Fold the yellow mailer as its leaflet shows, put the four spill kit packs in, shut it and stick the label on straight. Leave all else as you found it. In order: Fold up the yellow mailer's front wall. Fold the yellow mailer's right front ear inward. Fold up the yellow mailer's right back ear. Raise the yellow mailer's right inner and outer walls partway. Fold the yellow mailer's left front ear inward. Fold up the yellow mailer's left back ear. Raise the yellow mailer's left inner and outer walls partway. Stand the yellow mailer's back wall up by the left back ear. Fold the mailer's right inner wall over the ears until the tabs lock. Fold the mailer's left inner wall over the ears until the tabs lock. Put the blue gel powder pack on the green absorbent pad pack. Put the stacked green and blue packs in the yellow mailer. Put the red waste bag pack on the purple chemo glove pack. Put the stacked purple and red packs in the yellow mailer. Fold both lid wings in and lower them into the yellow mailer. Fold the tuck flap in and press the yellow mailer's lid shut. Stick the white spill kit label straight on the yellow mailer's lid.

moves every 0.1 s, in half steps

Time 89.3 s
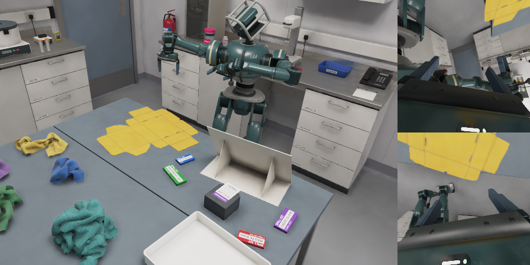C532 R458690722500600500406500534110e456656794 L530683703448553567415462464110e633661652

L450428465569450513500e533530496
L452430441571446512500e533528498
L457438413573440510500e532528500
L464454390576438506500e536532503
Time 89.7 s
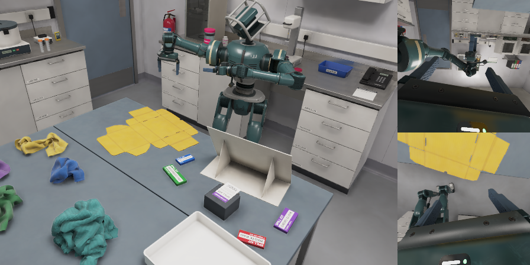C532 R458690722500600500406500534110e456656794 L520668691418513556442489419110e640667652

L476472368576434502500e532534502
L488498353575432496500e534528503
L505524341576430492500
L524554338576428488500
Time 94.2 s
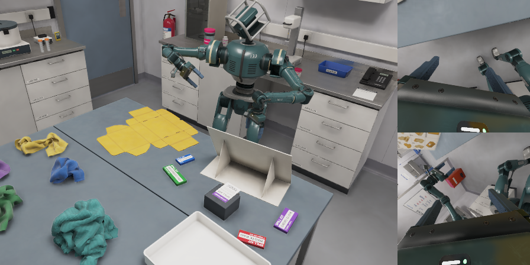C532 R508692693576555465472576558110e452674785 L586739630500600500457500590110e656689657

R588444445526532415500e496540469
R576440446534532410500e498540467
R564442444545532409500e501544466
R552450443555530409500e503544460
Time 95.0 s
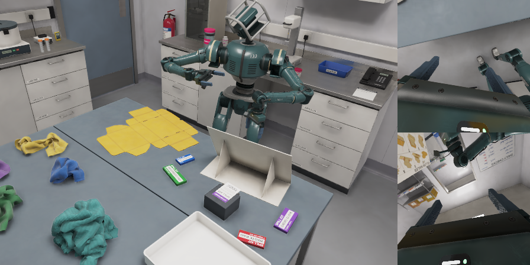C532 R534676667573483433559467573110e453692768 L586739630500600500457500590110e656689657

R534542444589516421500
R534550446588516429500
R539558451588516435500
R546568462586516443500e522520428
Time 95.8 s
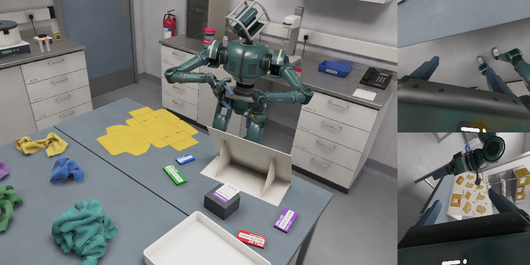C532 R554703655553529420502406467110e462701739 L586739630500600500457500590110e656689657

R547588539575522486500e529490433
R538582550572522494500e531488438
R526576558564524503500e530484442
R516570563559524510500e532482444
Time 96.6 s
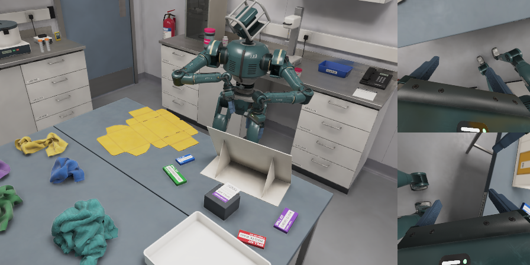C532 R562733679523588458478462410110e475694715 L586739630500600500457500590110e656689657

R479524548525520524500e527482467
R477516539519518523500e522482473
R475510533513514522500e521484477
R478506525509512519500e517486480
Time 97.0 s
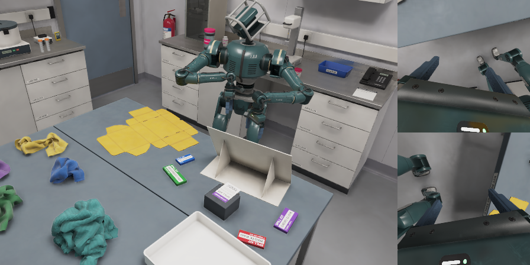C532 R556737689500595470471472409110e480691709 L586739630500600500457500590110e656689657

R481502518508510515500e514488486
R486502514506508513500e512490487
R491500509503506508500
R495500503
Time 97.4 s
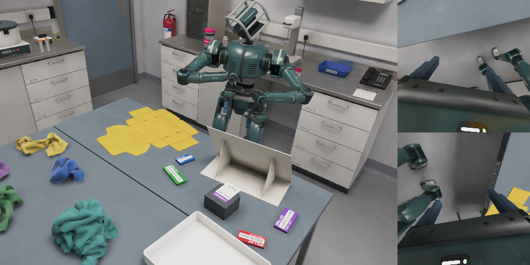C532 R554737691491596474468472409110e483689707 L586739630500600500457500590110e656689657

hold
hold
hold
R500500500500500502490 L458500514500500498465
L415500531
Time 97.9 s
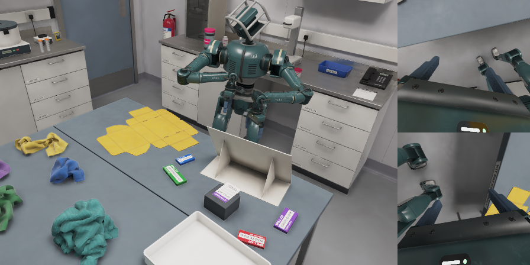C532 R554738691491596474468472409109e483689706 L583739631500600500457500590106e653690656

R498500500 L398502537
L409502532
L445500521
L481500506
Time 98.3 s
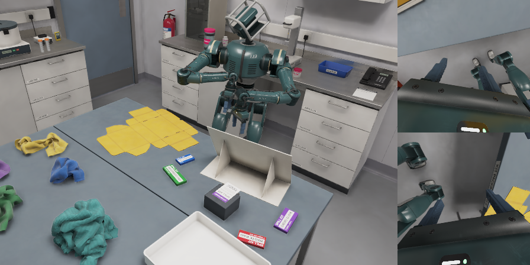C532 R554738691490596474468472409100e483689706 L564739638501600500457500590075e637691655

hold
hold
B500500499
B503497493
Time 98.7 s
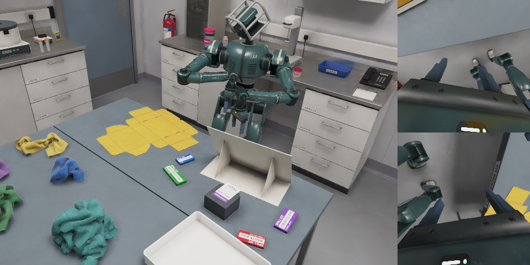C532 R554737691490596474468472409100e483689706 L564739638501600500457500590075e637691655

B509490482
B516483468
B521477456
B525472446
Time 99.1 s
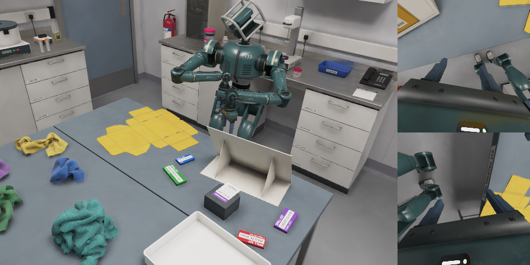C532 R540737691488596475460472413100e471689712 L545739637500600500465500594075e619691647

B528468439
B530465433
B531464431
B531464431
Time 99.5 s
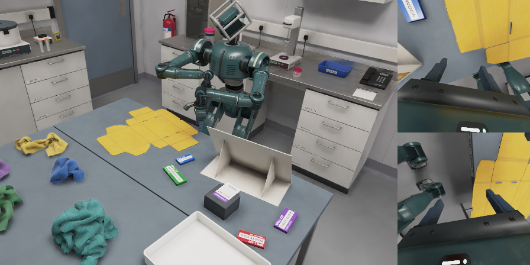C532 R512738694484596477446472421100e445689729 L509740640500600500482500598075e578691636

B530466435
B527469441
B523473448
B519479458
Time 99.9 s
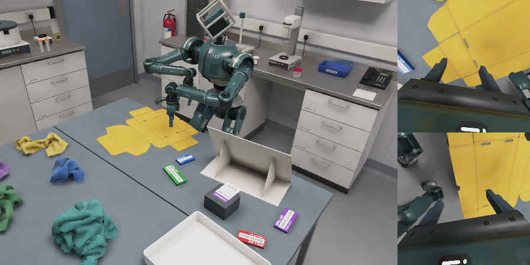C532 R483738703480596481432472433100e424689750 L469740650501600500501500600075e538691633

B514485471
B508492484
hold
hold
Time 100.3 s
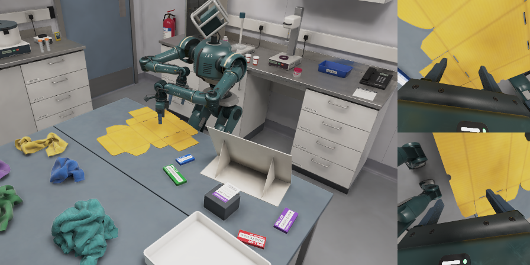C532 R471738708479596482427472438100e418689757 L453740657501600500509500600075e525691634

L502500500
hold
hold
hold
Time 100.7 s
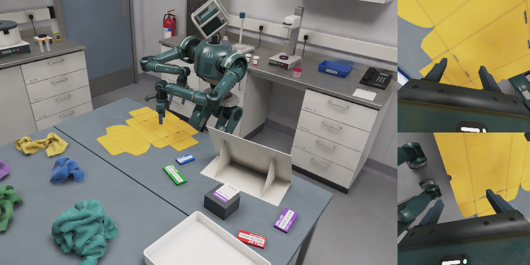C532 R472738708478596482427472438100e419689756 L454740657500600500509500600075e525691634

hold
R490524483 L498534502
R484552470 L495568503
R487574476500502498500 L495584503
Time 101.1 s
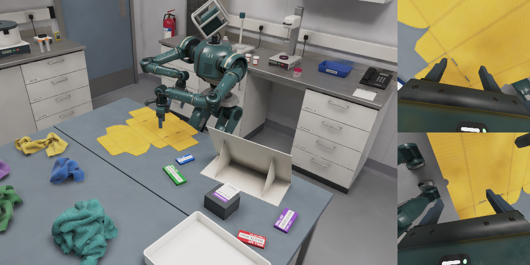C532 R470745704478596483427472438100e419691757 L453749657501600500509500600075e525695635

R495576491 L498580500
R500550500 L502570500
L502558500
L502548502
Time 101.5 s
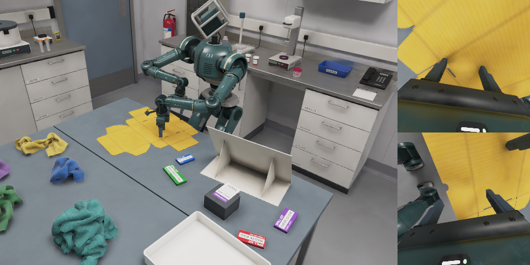C532 R470754703479596483426473439100e420696758 L454764657501600500509500600075e526702638

R500500500 L501540504
L504530503
L504530503500500500500
hold
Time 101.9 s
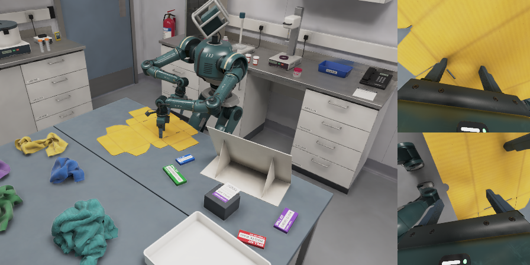C532 R470754704479596482426472439100e420696758 L453764657500600500509500600075e526702638

R498500500
R496504497
R493524493
R487546490
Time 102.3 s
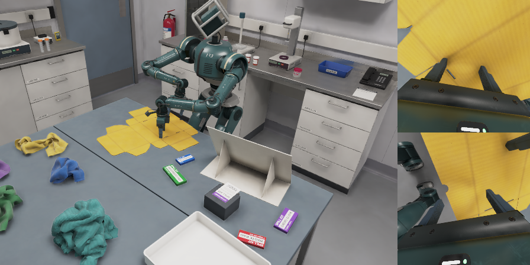C532 R469757703479596482426472439100e421697759 L453764657499600500509500600075e526703638

R485550488500498500500
R485542488
R485524488
R487506490
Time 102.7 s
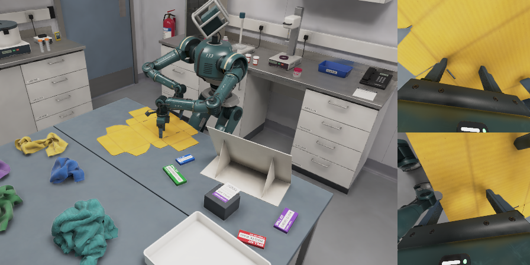C532 R466765701479596482427472438100e422700760 L453764657499600500509500600075e526703638

R491492493
R495480495
R493462493
R491450491e489468494
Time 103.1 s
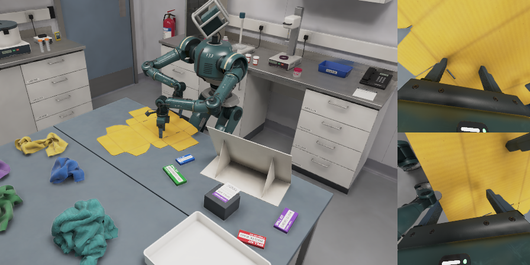C532 R466759700479596482427473438100e421698760 L453764657499600500509500600075e526703638

R484446486502502498500
R474446480503502494487
R470460482505500493500
R468474486505500493480
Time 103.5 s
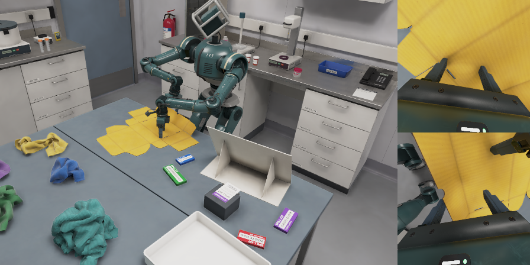C532 R463750698483597485426478437088e418692760 L453764657499600500509500600075e526703638

R465486489505502493500
R463490491507502493485
R465494493509500491500
R465498493507500491485
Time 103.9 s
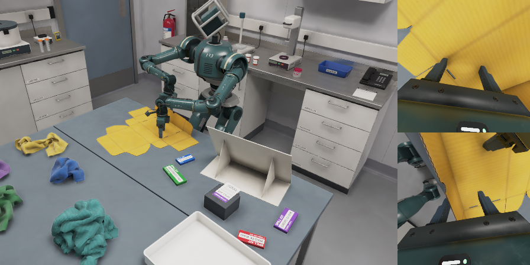C532 R456748697490599492424487436060e417689762 L453764657499600500509500600075e526703638

R467502493505502493500
R467504493505502495495
R459508488505500497500
R452516481
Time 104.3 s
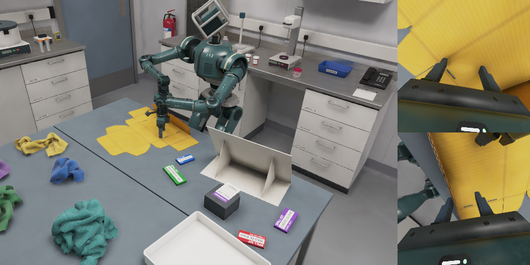C532 R449749695494600495424493436051e416689764 L453764657499600500509500600075e526703638

R451526475500500500500
R457532472500500500500
R474524482
R491510495500504500524
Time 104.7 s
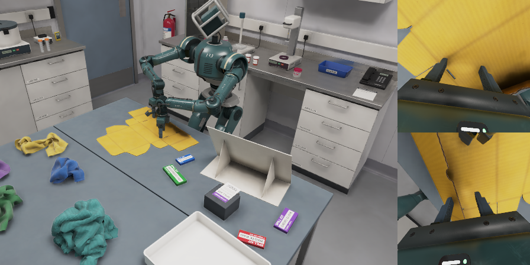C532 R443753692495600496424494436051e417691763 L453764657499600500509500600075e526703638

R500494514500516500500
R508484531500528498500
R514480544498534498500
R512482548500536498500
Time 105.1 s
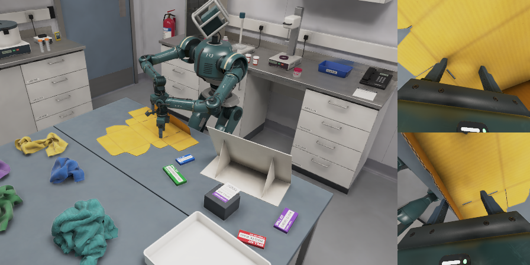C532 R445750699496600496412495453075e415690768 L453764657499600500509500600075e526703638

R505488551501536496500e488492545
R497498554501534496500
R490506555501534496500
R489512553501534496500
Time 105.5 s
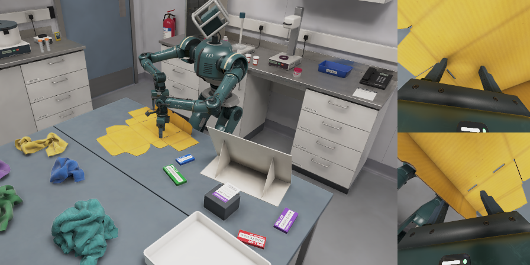C532 R445749711498600497403497477075e413690779 L453764657499600500509500600075e526703638

R489514551501534496500
R489514551501534496500
R489514553501534494500
R489512553501534494500
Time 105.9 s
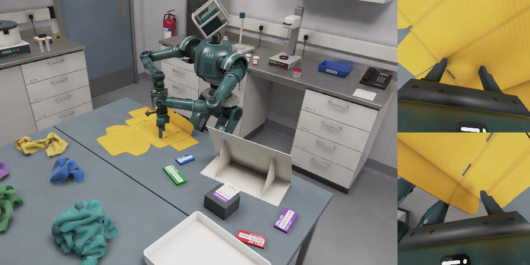C532 R442752723501600497400501503075e413691792 L453764657499600500509500600075e526703638

R491510551501534496500
R491508551501534496500
R493510554501534496500
R493508550501532496500
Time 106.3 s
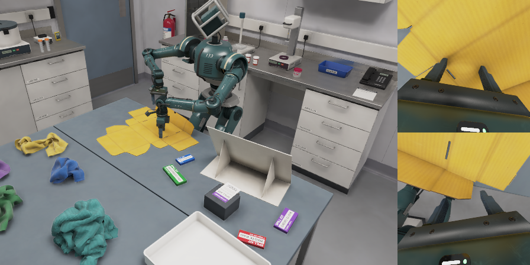C532 R441754735503600496404504529075e415690806 L453764657499600500509500600075e526703638

R494506527501520496500
R497502508
hold
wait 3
R496504497
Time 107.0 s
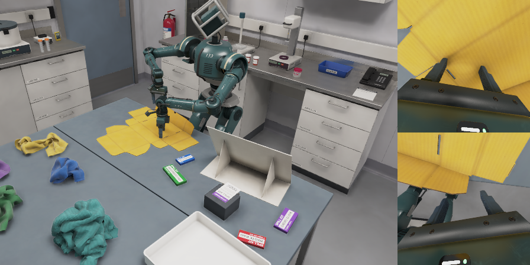C532 R441754737504600496406505534075e416689811 L453764657499600500509500600075e526703638

R495504495
hold
hold
hold
R472518496500502500500
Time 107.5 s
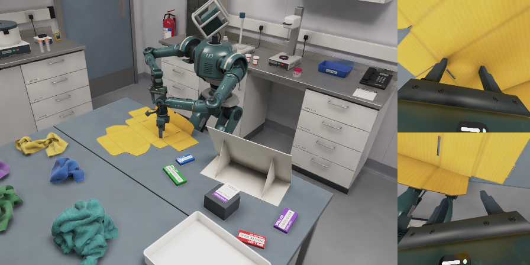C532 R440754737504600496406505534075e416689811 L453764657499600500509500600075e526703638

R447532489500504500500
R435524471502506500500
R436506451500508500500
R446500434500512500500e485500444
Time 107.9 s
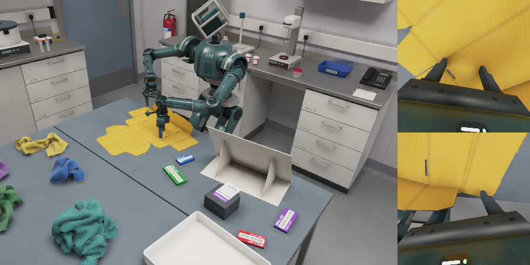C532 R428758731503600496408505538075e416691807 L453764657499600500509500600075e526703638

R464502422500514500500e487508430
R491502416500514500500e492516422
R517502420502516500500e497516421
R543500433502516500500
